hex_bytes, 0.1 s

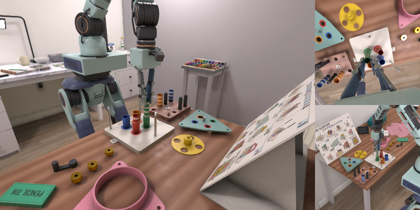R -37 241 599, 0 100 0, -67 0 -75, 20. Base. Camera 1153, 1 40 91, 100 -2 0

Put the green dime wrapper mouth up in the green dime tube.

800800860800800800E02800800800
